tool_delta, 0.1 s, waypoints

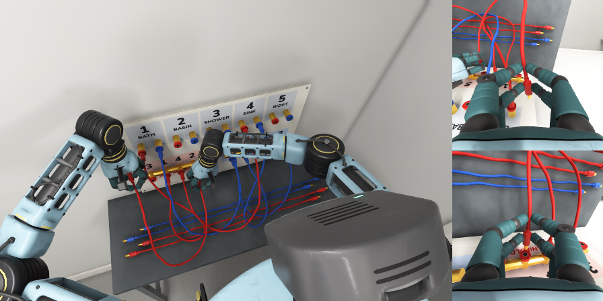R -88 824 440, -25 97 -8, -89 -26 -37, 2, tips 18 -6 131, 19 12 132, -19 11 131, -19 -14 130. L -256 635 345, 0 100 0, -93 0 -36, 2, tips 19 4 130, 19 -15 131, -19 -11 130, -19 13 130. Base. Camera 970, 1 82 58, 100 -1 0

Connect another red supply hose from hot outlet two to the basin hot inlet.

R488498500500500500498t500523487i500464477m500467479r500531481 L500501500500499498498t500478487i500535479m500531481r500471483 B500500500
